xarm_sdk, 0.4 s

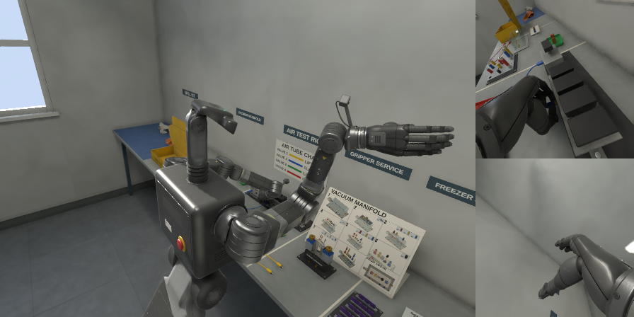R 412 -408 731, 86 -50 11, -51 -83 21, 96, tips 15 -12 123, 21 106 124, 4 106 125, -13 107 122, -28 104 102. L 600 301 35, 30 1 -95, 3 -100 0, 0, tips 12 -39 104, 18 -59 108, 7 -45 63, -10 -43 56, -22 -42 51. Base. Camera -344 -636 924, 55 73 -41, 81 -59 3
right.set_servo_cartesian([411.6, -407.6, 730.6, 62.9, -76.4, 86.2])
right.set_gripper_position(850)
right.move_thumb(14.9, -12.0, 123.1)
right.move_index(21.1, 105.6, 124.2)
right.move_middle(3.9, 106.3, 125.3)
right.move_ring(-12.5, 106.7, 121.6)
right.move_little(-28.1, 104.4, 102.2)
left.set_servo_cartesian([600.5, 301.5, 35.5, -179.7, -17.5, 1.6])
left.set_gripper_position(0)
left.move_thumb(12.4, -39.2, 104.0)
left.move_index(18.3, -58.9, 107.7)
left.move_middle(6.8, -44.7, 63.1)
left.move_ring(-9.9, -43.0, 56.1)
left.move_little(-21.8, -41.8, 50.8)
base.move(0.0, 0.0, 0.0)

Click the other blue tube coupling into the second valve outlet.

right.set_servo_cartesian([413.2, -408.3, 730.0, 63.2, -76.4, 85.9])
left.set_servo_cartesian([612.6, 294.6, 39.1, -180.0, -17.8, 0.9])
left.move_thumb(21.2, -62.0, 86.9)
left.move_index(24.4, -31.8, 86.6)
left.move_middle(6.8, -44.8, 63.1)
left.move_ring(-10.0, -43.2, 56.1)
left.move_little(-21.5, -41.8, 50.7)
base.move(0.2, 0.0, 0.0)
